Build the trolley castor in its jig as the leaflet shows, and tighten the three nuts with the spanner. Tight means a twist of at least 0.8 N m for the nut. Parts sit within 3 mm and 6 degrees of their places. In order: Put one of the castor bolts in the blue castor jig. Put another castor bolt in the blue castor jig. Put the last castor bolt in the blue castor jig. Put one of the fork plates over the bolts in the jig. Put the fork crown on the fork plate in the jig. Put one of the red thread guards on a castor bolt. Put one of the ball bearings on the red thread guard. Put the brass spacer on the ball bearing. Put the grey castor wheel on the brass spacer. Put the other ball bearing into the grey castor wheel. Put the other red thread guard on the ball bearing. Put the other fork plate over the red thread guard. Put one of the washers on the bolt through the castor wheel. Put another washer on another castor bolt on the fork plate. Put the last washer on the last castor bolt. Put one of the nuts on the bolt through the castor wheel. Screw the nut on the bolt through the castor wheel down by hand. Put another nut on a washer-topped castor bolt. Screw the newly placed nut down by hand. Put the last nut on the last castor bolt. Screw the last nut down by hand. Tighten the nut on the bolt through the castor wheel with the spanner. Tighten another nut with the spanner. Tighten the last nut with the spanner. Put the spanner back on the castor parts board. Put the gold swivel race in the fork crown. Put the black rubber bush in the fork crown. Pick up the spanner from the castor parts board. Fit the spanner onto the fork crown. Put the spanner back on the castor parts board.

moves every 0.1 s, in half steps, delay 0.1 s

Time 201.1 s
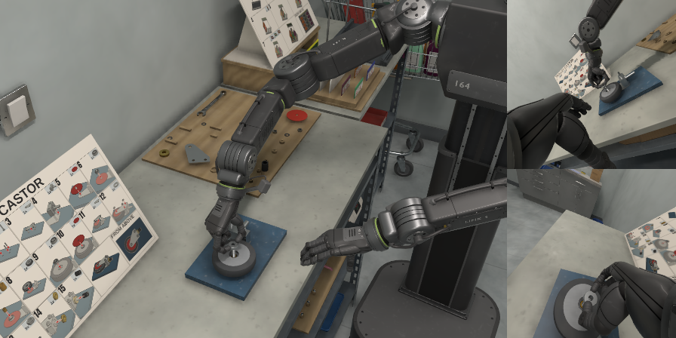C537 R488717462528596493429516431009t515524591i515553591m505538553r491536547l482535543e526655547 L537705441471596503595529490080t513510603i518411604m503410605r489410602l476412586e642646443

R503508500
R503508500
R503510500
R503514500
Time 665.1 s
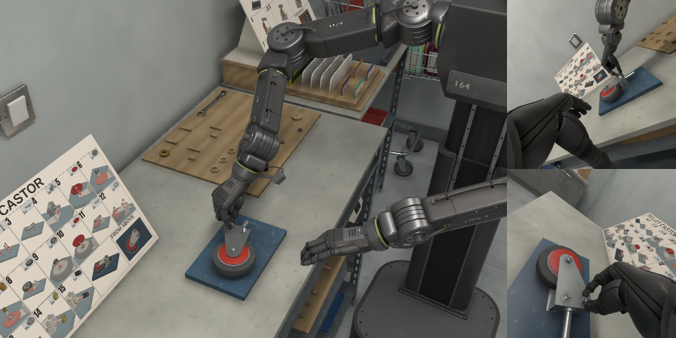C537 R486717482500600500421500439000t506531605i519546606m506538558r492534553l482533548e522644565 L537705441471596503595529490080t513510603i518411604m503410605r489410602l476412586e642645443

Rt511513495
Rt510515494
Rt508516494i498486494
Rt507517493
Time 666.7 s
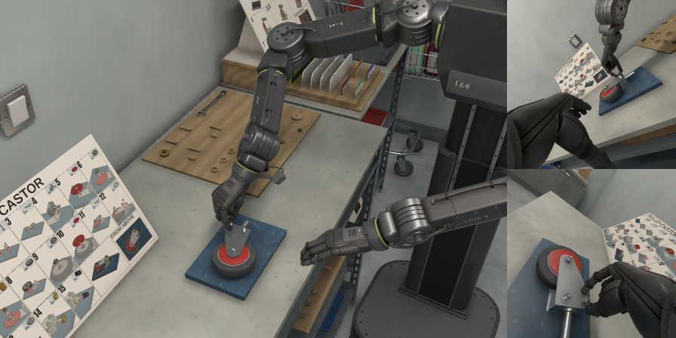C537 R486717482500600500421500439000t502531605i523548605m506538558r492534553l482533548e522644565 L537705441471596503595529490080t513510603i518411604m503410605r489410602l476412586e642645443

Rt512514497i495486495
Rt513509498i496490496
hold
Rt512511497i496489495
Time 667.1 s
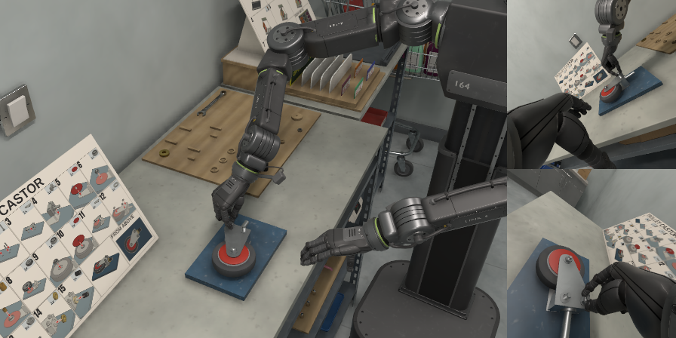C537 R486717482500600500421500439000t506532605i520546606m506538558r492534553l482533548e522644565 L537705441471596503595529490080t513510603i518411604m503410605r489410602l476412586e642645443

Rt512513495
Rt511515494i498487494
Rt510516493
Ri497485493
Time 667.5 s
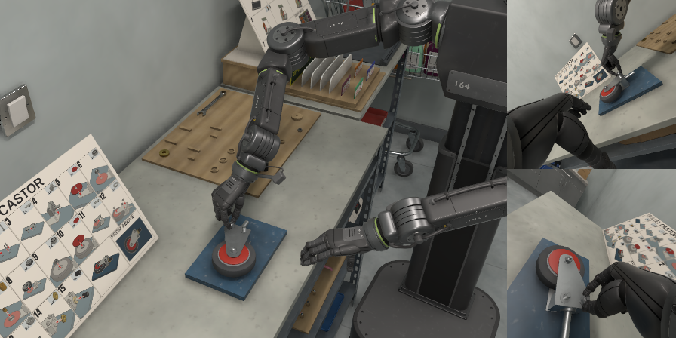C537 R486717482500600500421500439000t509530605i518548606m506538558r492534553l482533548e522644565 L537705441471596503595529490080t513510603i518411604m503410605r489410602l476412586e642645443

hold
Ri501485494
R504498502t501499499i500503500
Rt499496499i499506500
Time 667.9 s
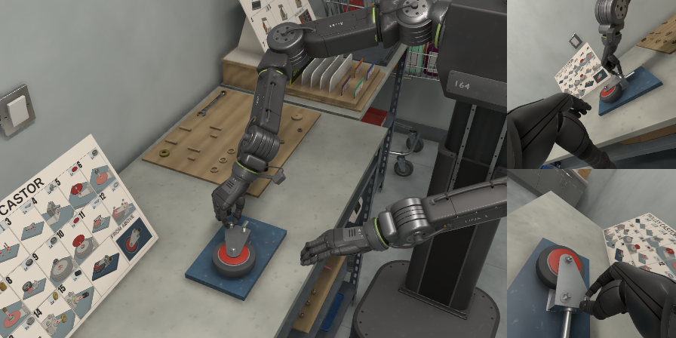C537 R486717482500600500421500439002t515528605i513549606m506538558r492534553l482533548e522644565 L537705441471596503595529490080t513510603i518411604m503410605r489410602l476412586e642645443

Rt498496500i499505500
R503498500t495498500i504502500
Rt491502500i508499500
Rt490505500i510496500
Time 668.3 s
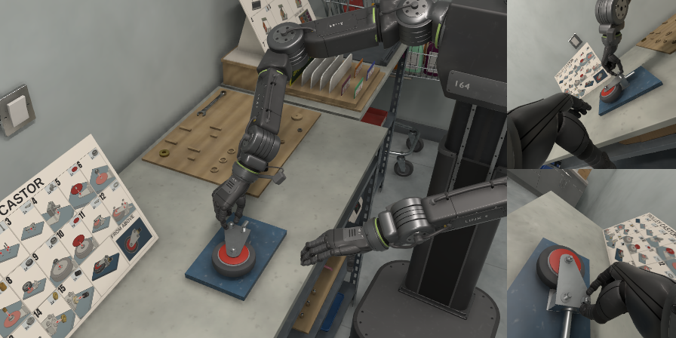C537 R486717482500600500421500439008t510525605i516554606m506538558r492534553l482533548e522644565 L537705441471596503595529490080t513510603i518411604m503410605r489410602l476412586e642645443

Rt493506500i506495500
Rt501509499i501492498
Rt508513498i495487496
Rt512514497i494485495
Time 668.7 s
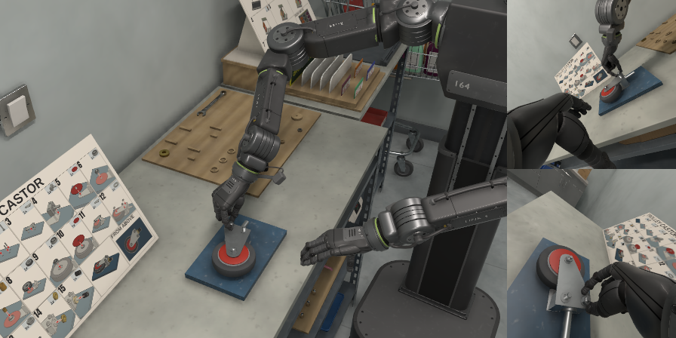C537 R486717482500600500421500439000t504532604i522546605m506538558r492534553l482533548e522644565 L537705441471596503595529490080t513510603i518411604m503410605r489410602l476412586e642645443

Rt513509499i496490497
Rt513509498
Rt512511496i496490495
Rt511512495i496488494
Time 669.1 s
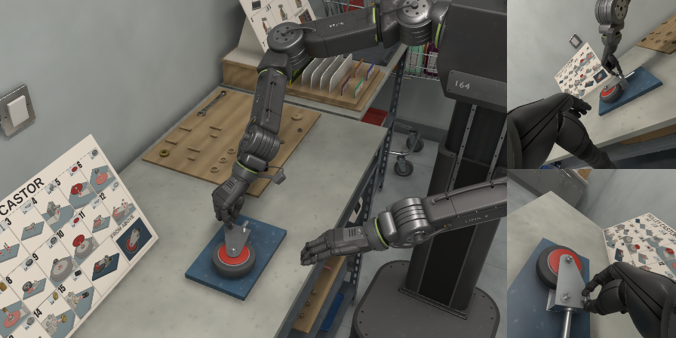C537 R486717482500600500421500439000t507531605i520546606m506538558r492534553l482533548e522644565 L537705441471596503595529490080t513510603i518411604m503410605r489410602l476412586e642645443

Rt511514495
Rt510516494
Rt508517493i499486494
Rt507518493i499485494
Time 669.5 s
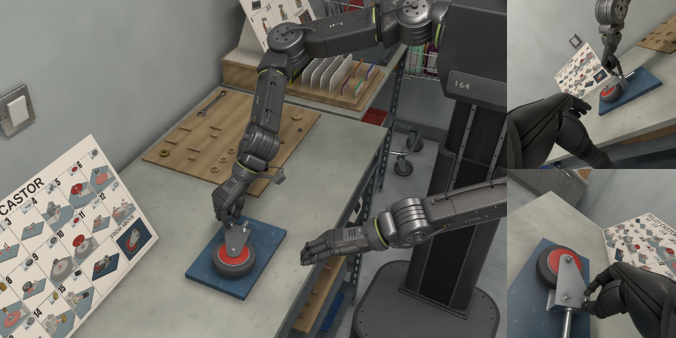C537 R486717482500600500421500439001t511529605i517548606m506538558r492534553l482533548e522644565 L537705441471596503595529490080t513510603i518411604m503410605r489410602l476412586e642645443

hold
Rt501500500i498502500
Rt501497500i499505500
Rt500496500i499505500
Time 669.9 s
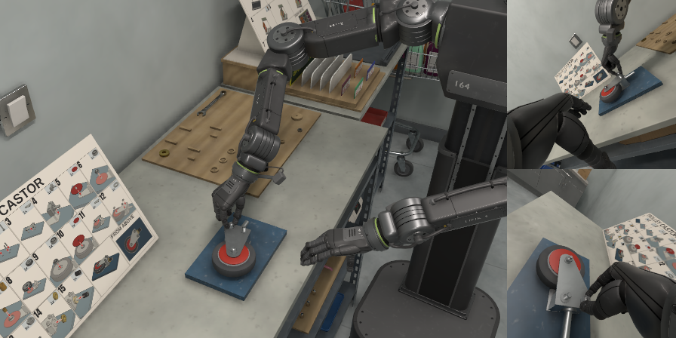C537 R486717482500600500421500439004t513528605i513551606m506538558r492534553l482533548e522644565 L537705441471596503595529490080t513510603i518411604m503410605r489410602l476412586e642645443

Rt497497499i502503499
Rt493500500i507500500
Rt490504500i510497500
Rt491505500i509495500
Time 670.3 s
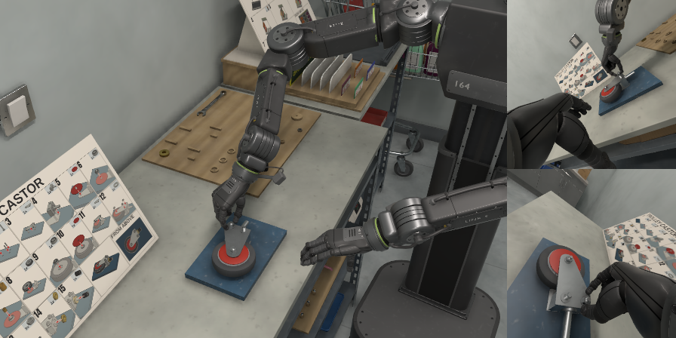C537 R486717482500600500421500439008t508525605i518554606m506538558r492534553l482533548e522644565 L537705441471596503595529490080t513510603i518411604m503410605r489410602l476412586e642645443

Rt497507499i503493499
Rt506511498i497489497
Rt511514497i493485495
Rt513509498i495489496
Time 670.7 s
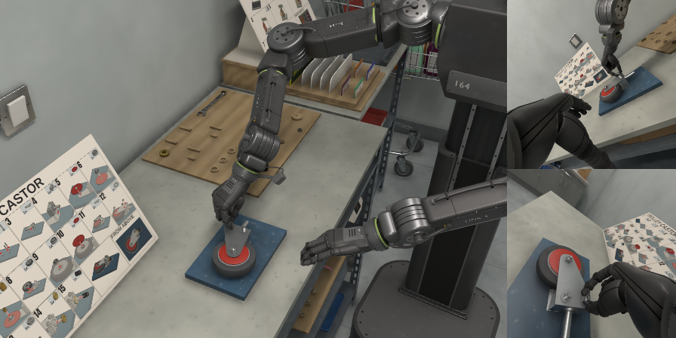C537 R486717482500600500421500439000t505533604i522545605m506538558r492534553l482533548e522644565 L537705441471596503595529490080t513510603i518411604m503410605r489410602l476412586e642645443

Ri496491497
Rt513511497
Ri497489495
Rt510514495
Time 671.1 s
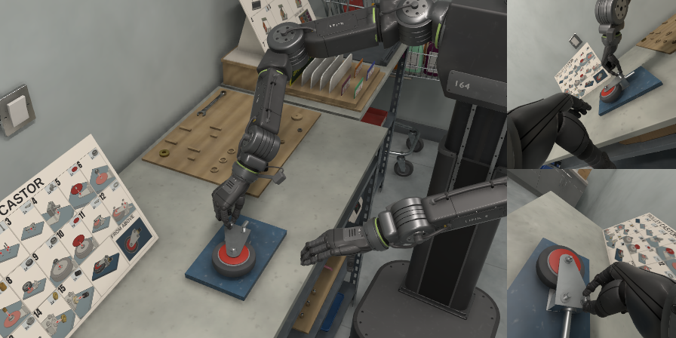C537 R486717482500600500421500439000t509530605i518548606m506538558r492534553l482533548e522644565 L537705441471596503595529490080t513510603i518411604m503410605r489410602l476412586e642645443

Rt509516494i498486494
Rt508517493
Ri499485494
Rt506518493
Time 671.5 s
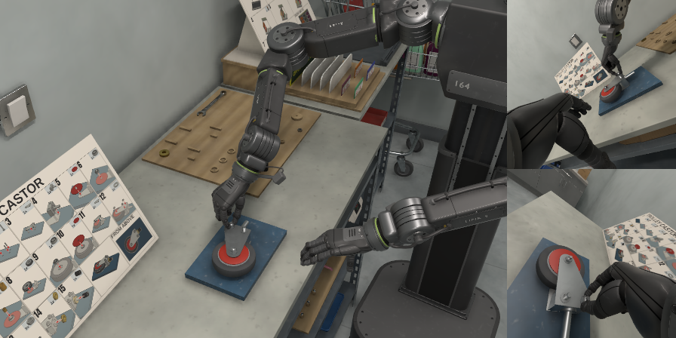C537 R486717482500600500421500439002t513529605i515549606m506538558r492534553l482533548e522644565 L537705441471596503595529490080t513510603i518411604m503410605r489410602l476412586e642645443

Rt500501499i499501500
Rt499498499i500504500
Rt499496500i499505500
Rt498497500i501503500
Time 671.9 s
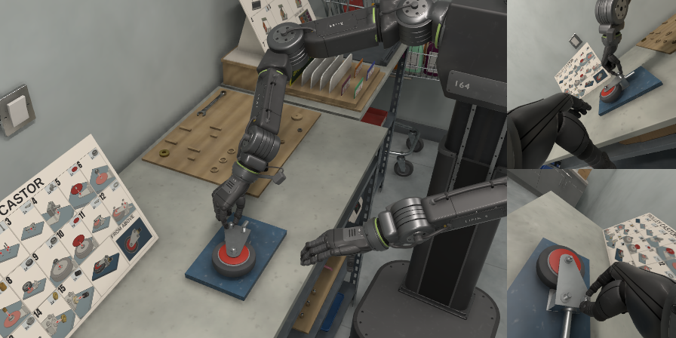C537 R486717482500600500421500439005t514527605i513552606m506538558r492534553l482533548e522644565 L537705441471596503595529490080t513510603i518411604m503410605r489410602l476412586e642645443

Rt494499500i505501500
Rt490502500i509498500
Rt490505500i509496500
Rt495506499i505494499
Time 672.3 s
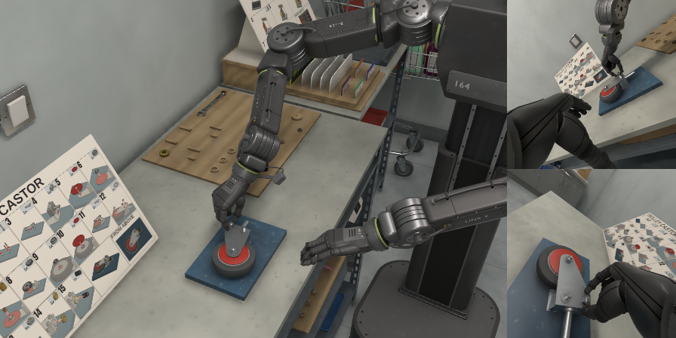C537 R486717482500600500421500439007t506526605i520553606m506538558r492534553l482533548e522644565 L537705441471596503595529490080t513510603i518411604m503410605r489410602l476412586e642645443

Rt503510499i499491498
Rt510513498i495487496
Rt511514497i494486495
Rt513509498i496490496
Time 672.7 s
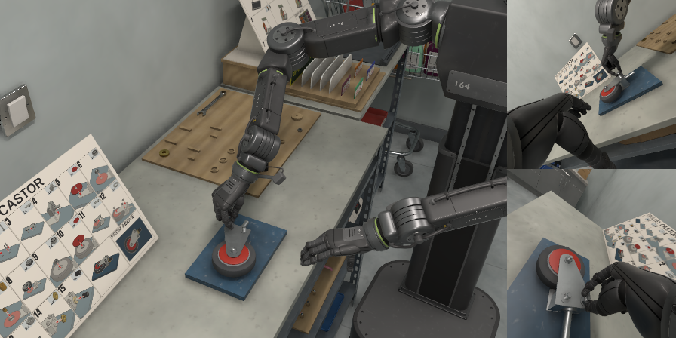C537 R486717482500600500421500439000t505533605i521546605m506538558r492534553l482533548e522644565 L537705441471596503595529490080t513510603i518411604m503410605r489410602l476412586e642645443

Ri497491497
hold
Rt511512497i498490496
Rt509512496i498488495
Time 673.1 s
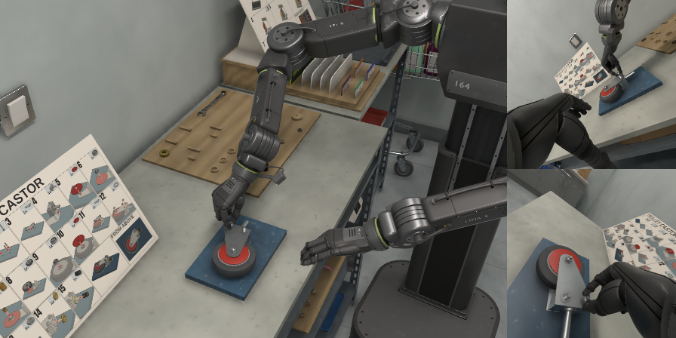C537 R486717482500600500421500439000t509530606i519548606m506538558r492534553l482533548e522644565 L537705441471596503595529490080t513510603i518411604m503410605r489410602l476412586e642645443

Rt509513495
Ri497487494
Rt508514495
Ri499488495
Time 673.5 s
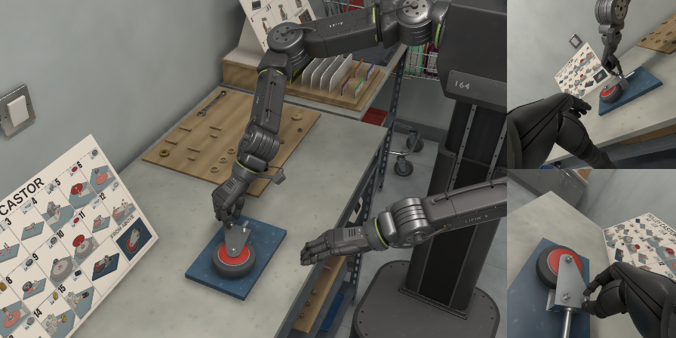C537 R486717482500600500421500439002t511529605i516548606m506538558r492534553l482533548e522644565 L537705441471596503595529490080t513510603i518411604m503410605r489410602l476412586e642645443

Rt502514495i501489495
Rt497505498i503497498
Rt493498499i503503500
Rt495497499i502504500
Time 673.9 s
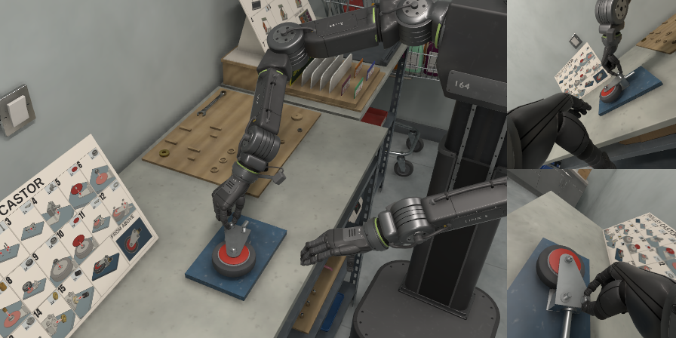C537 R486717482500600500421500439002t510529605i518550605m506538558r492534553l482533548e522644565 L537705441471596503595529490080t513510603i518411604m503410605r489410602l476412586e642645443

Rt499497500i499504500
Rt503498500i496503500
Rt506498500i495502500
Rt499500500i501500500
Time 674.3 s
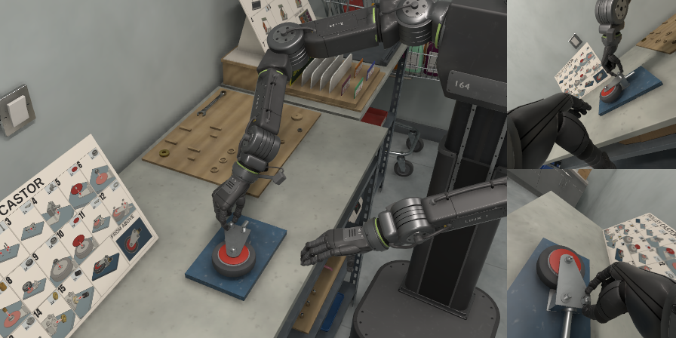C537 R486717482500600500421500439008t509525604i516554605m506538558r492534553l482533548e522644565 L537705441471596503595529490080t513510603i518411604m503410605r489410602l476412586e642645443

Rt501500500i499500500m500499502r500500501
Rt503499500i498500500m499499504r500500502l500500501
Rt504499500
Rt502505500i498497500l501499502
